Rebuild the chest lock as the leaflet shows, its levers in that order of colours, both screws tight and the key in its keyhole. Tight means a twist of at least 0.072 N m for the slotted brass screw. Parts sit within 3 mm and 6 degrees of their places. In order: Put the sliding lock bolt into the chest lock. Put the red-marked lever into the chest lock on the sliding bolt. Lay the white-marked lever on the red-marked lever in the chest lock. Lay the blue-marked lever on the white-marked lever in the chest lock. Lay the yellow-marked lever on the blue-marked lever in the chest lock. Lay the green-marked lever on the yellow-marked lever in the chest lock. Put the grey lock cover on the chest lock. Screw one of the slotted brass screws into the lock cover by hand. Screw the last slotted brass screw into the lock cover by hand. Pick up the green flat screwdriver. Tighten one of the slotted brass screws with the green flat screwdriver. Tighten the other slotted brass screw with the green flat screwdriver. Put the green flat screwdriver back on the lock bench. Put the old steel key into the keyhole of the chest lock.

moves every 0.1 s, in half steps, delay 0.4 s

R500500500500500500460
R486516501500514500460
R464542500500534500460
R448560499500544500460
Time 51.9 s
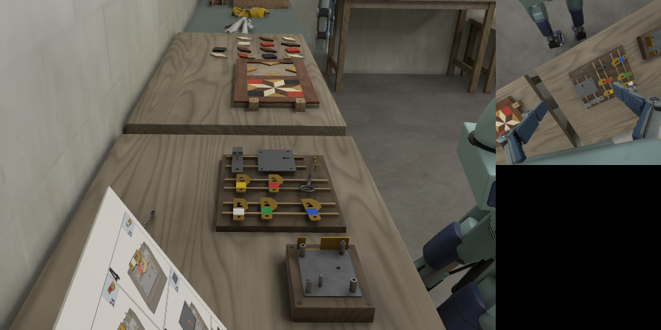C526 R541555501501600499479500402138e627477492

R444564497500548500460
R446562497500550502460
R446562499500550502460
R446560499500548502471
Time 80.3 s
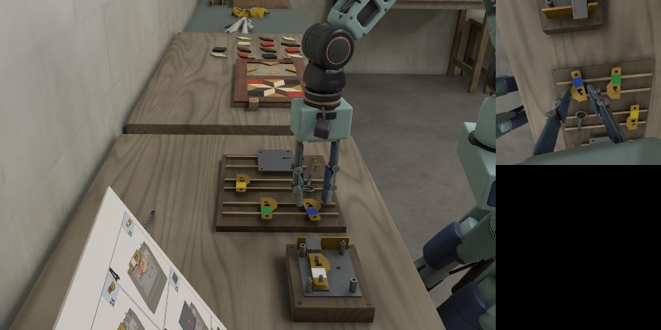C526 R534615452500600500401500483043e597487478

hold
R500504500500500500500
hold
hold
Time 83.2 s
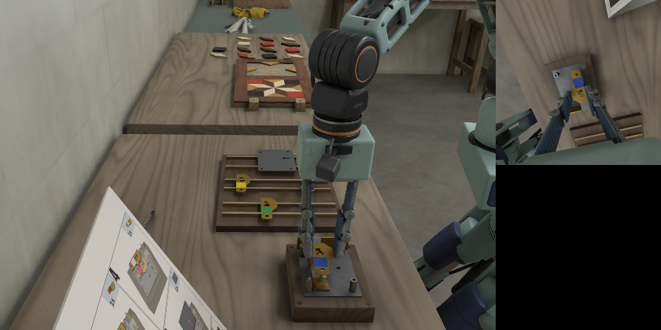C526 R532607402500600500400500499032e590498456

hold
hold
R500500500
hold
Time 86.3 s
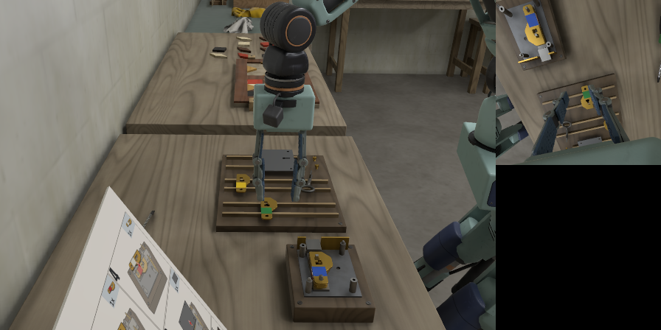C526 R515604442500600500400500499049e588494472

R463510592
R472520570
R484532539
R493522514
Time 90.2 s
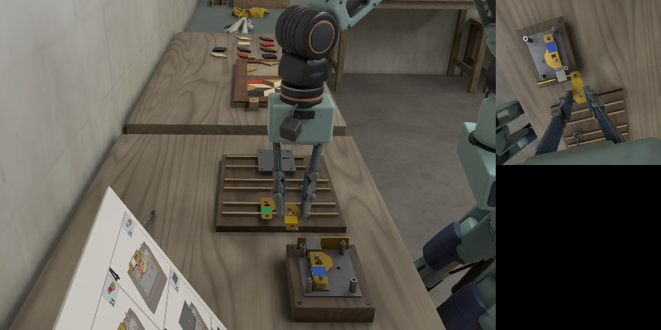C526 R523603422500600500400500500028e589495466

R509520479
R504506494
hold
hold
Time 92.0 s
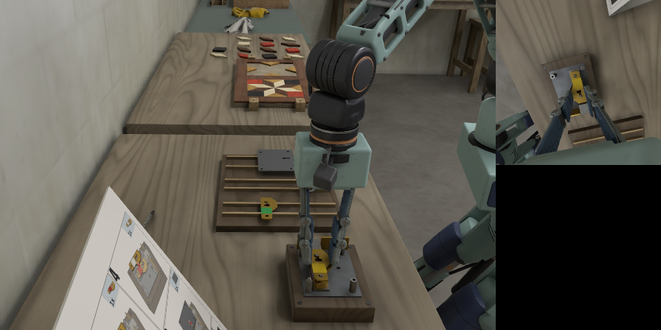C526 R531610402500600500400500499028e589500455

hold
hold
hold
R500486500
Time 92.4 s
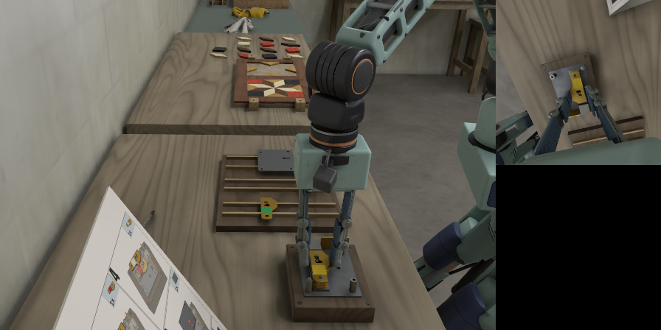C526 R531610402500600500400500499039e589500455

R498472504500500500508
R491464525
R485470549
R474484572
R469500586500502500500
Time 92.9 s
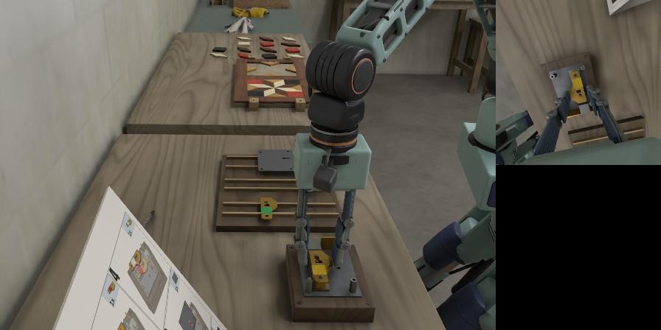C526 R531609402500600500400500499040e589500455

R467508594
R467508596
R465508594
R467508594502500500500
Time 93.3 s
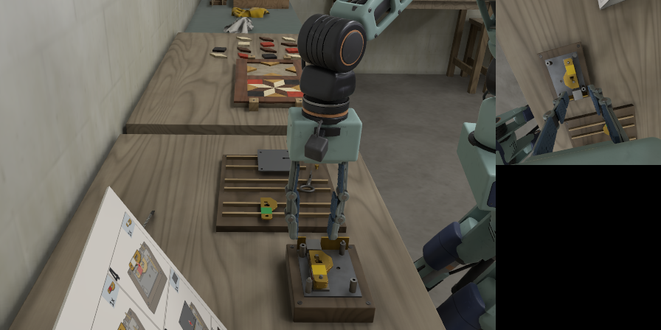C526 R528603412500600500400500499048e591496461

R467510592
R469512586
R479524561
R488532535
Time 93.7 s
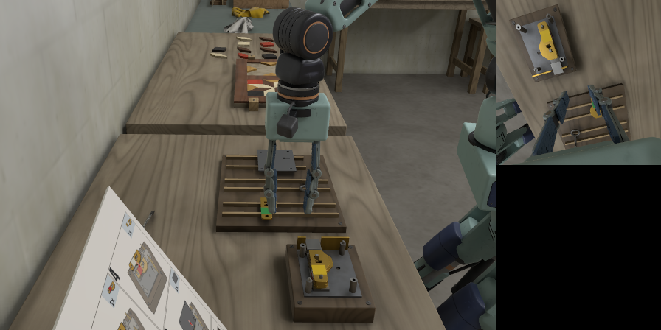C526 R520605433500600499400500500048e589494470

R495522512e486508509
R498508504
hold
hold
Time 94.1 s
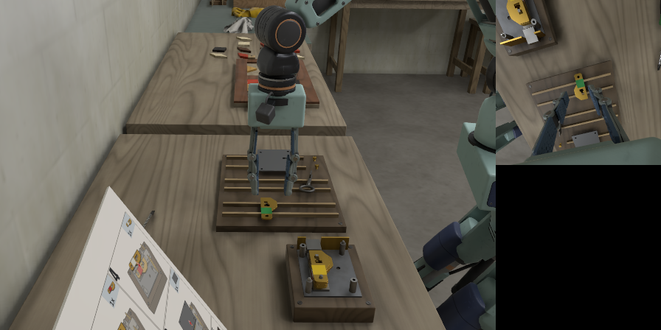C526 R514608451500600500400500500048e586495476

hold
hold
R500514500500500500493
R500526500
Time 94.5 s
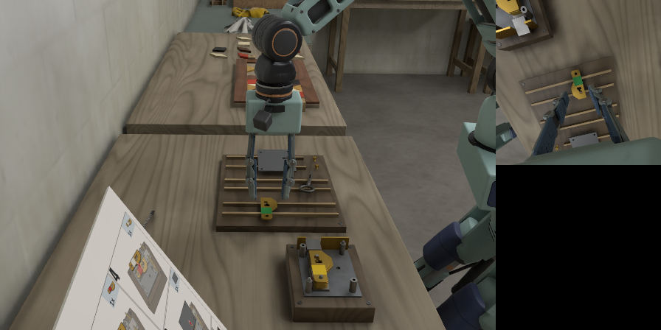C526 R513611452500600500400500500048e584496477

R500526500
R502518500
R502510502
hold
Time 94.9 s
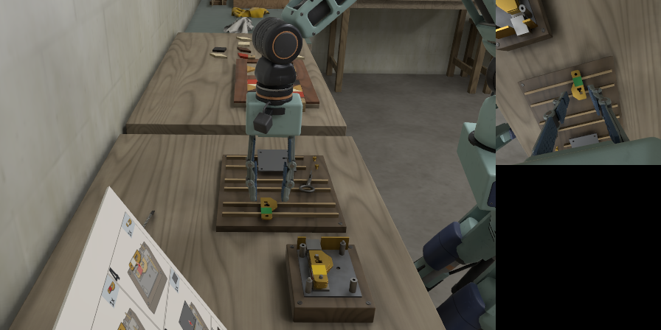C526 R513613452500600500400500500043e584496477

R500502500500500500480
hold
hold
hold
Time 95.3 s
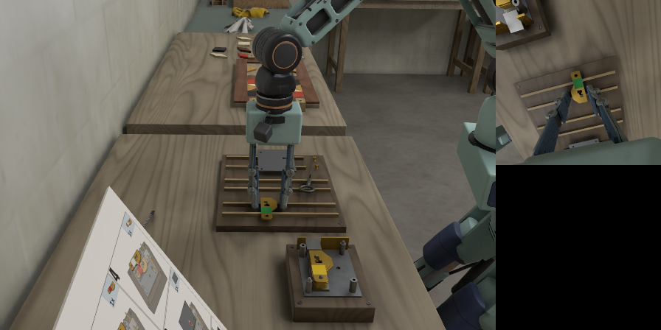C526 R514616452500600500400500500041e583497477

hold
hold
R498488502
R500472500
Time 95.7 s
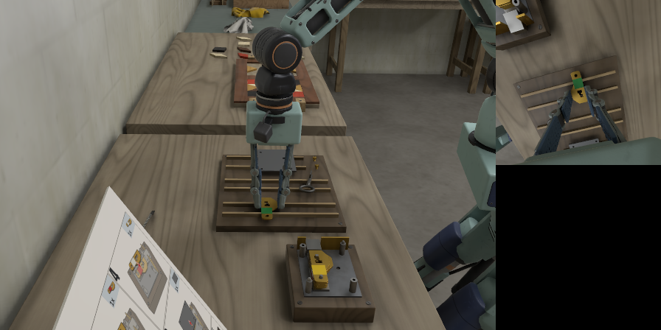C526 R514616452500600500400500500031e583497477

R505450488
R510438469
R521454441
R529478416
R535494404
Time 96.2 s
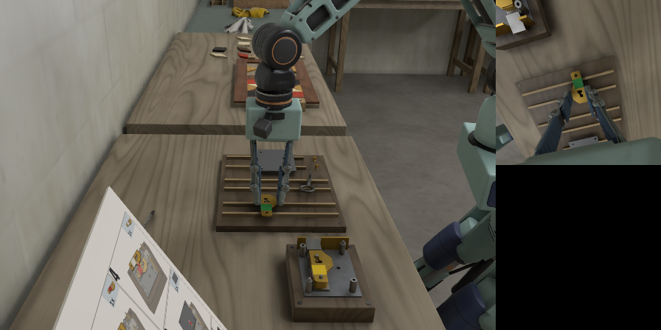C526 R513613452500600500400500500031e584496477

R534496400
R536496400
R535496402
R535496402
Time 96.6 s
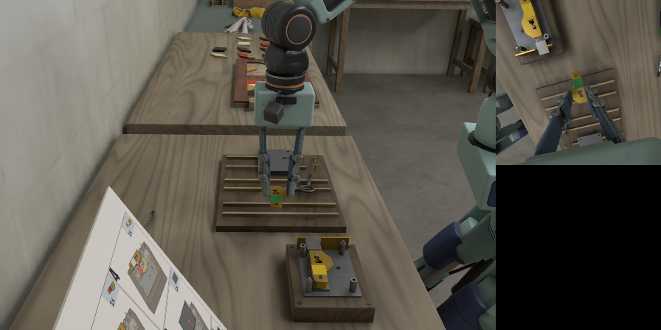C526 R518604440500600500400500500031e589493473

R533498406
R526512430498500500500
R516524457
R507518480
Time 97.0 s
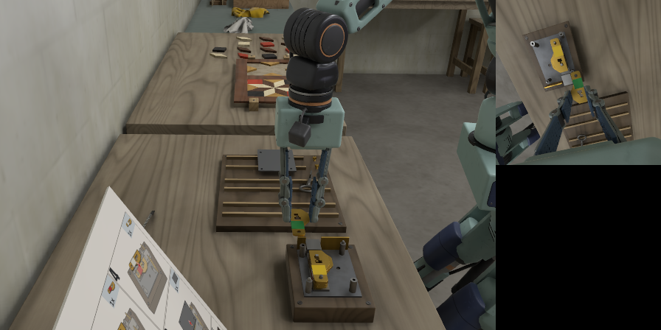C526 R525603419500600501400500500031e591495464

hold
hold
hold
R500506500
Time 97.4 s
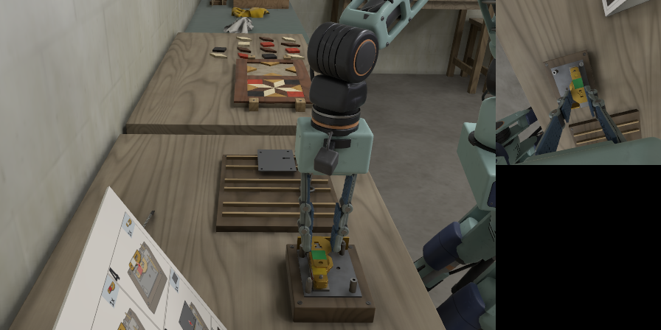C526 R531605403500600500400500500031e591498456

R500512500
R498516500
R498514500500498500500
R500508500
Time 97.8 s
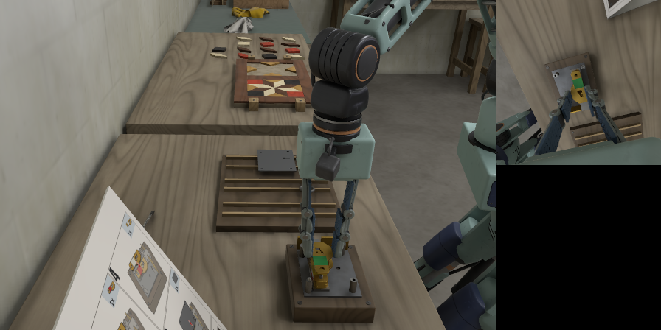C526 R531606402500600500400500500031e591498456

hold
hold
hold
R500500500500500500512
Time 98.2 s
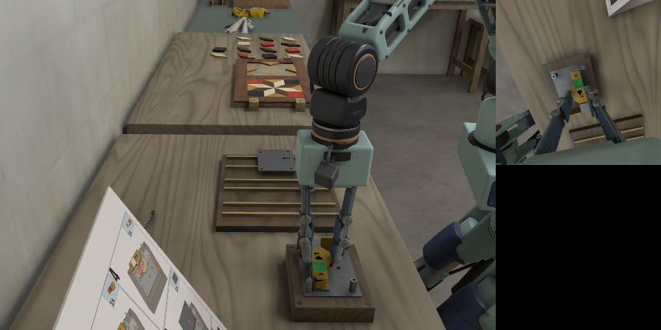C526 R531609402500600500400500499031e590499455

hold
hold
hold
hold
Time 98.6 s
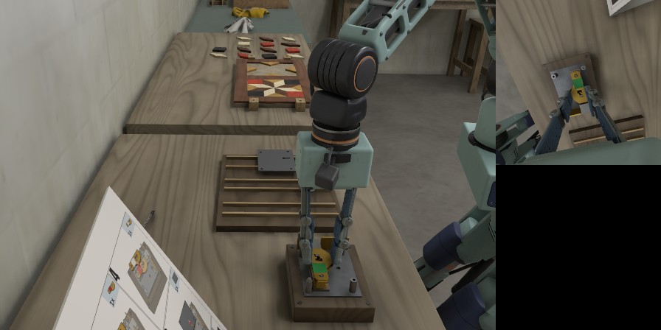C526 R531609402500600500400500499031e590499455

hold
R500486500
R498474506500500500540
R496468530500500500540
R493472558500500500540
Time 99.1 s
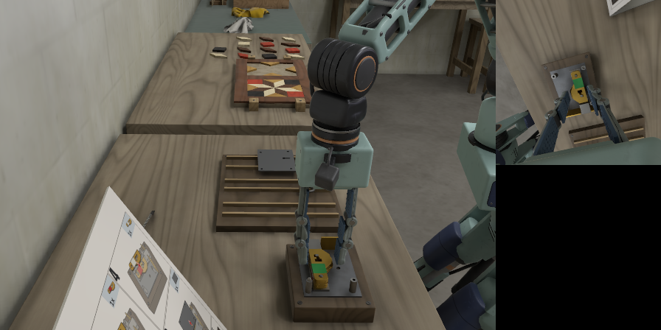C526 R531609402500600500400500499043e590499455

R491486581500500500540e509476548
R489500595502500500539e505478550
R486506601
R488504601
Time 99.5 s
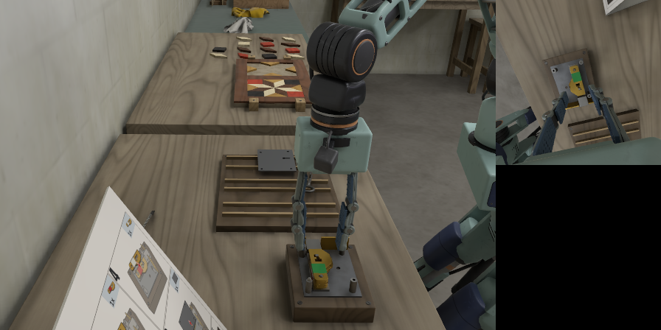C526 R531604407500600500400500499057e591497457

R488504599
R488506601
R488506601
R488504601
